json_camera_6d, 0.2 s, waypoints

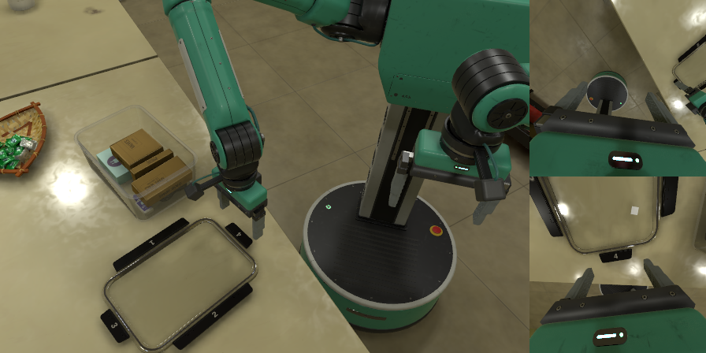R -50 85 910, -1 66 75, -68 -55 48, 94. L 251 43 645, -1 67 75, -96 -21 17, 110. Camera 799, 1 -67 -75
{"right": {"position": [-0.050, 0.085, 0.910], "rotation": [-0.734, 0.504, -0.455, -0.679, -0.554, 0.482], "gripper": 0.094}, "left": {"position": [0.251, 0.043, 0.645], "rotation": [-0.266, 0.717, -0.644, -0.964, -0.206, 0.168], "gripper": 0.110}}

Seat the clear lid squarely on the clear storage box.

{"right": {"position": [-0.050, 0.090, 0.915], "rotation": [-0.740, 0.501, -0.450, -0.673, -0.558, 0.486], "gripper": 0.091}, "left": {"position": [0.251, 0.043, 0.645], "rotation": [-0.266, 0.717, -0.645, -0.964, -0.207, 0.167], "gripper": 0.110}}
